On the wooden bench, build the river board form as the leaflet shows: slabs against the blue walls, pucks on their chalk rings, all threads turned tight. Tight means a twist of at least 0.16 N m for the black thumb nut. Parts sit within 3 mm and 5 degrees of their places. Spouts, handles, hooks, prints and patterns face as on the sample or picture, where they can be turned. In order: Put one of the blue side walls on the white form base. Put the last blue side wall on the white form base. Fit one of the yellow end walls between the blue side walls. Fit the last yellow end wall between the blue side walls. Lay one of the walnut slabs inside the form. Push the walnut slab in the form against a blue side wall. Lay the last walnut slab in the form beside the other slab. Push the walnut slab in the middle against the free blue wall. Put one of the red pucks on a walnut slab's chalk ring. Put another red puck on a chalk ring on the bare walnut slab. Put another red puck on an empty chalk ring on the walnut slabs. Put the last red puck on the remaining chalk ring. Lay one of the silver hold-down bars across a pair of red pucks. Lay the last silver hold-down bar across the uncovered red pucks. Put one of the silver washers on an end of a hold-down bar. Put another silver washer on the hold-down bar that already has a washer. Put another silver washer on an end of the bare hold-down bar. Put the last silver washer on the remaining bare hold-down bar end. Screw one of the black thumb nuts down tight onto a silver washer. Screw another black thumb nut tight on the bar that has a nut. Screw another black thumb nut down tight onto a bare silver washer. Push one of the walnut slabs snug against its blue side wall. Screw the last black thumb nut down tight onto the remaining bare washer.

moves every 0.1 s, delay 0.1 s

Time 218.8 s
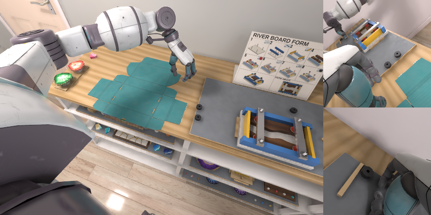C554 R711663341501600500595499470018t524532633i525585635m509554593e628607248 L526629396500600500416500554034t521469654i530415655m505415655e409572359

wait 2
Rt500503500i500497500
Rt500504500i501495500
Rt500504500
Rt500503500i501496500
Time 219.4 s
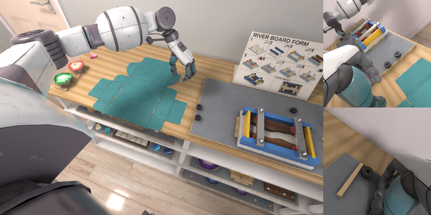C554 R711663341501600500595499470013t524534633i526582635m509554593e628607248 L526629396500600500416500554034t521469654i530415655m505415655e409573359

Ri500496501
Rt500502500i500496501
Rt500502500i500496500
Rt500503500i501495500
